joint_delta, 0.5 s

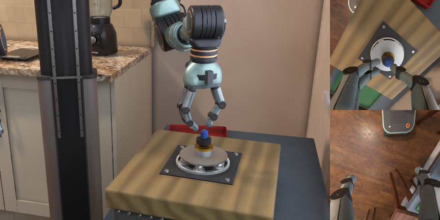R joints 13 -8 98 -8 -112 -91, 478 -197 206, 0 0 -100, 0 100 0, 126, tips 0 -75 146, 12 74 147, -12 74 147. L joints 19 16 89 16 -108 -82, 509 337 209, 0 0 -100, -14 99 0, 22, tips 0 20 146, 12 -18 147, -12 -19 147. Torso joints 886. Base. Camera 1406 94 561, -93 16 -33, 17 99 1

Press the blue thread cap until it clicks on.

L502485503486494501501t500500500i500500500m500500500
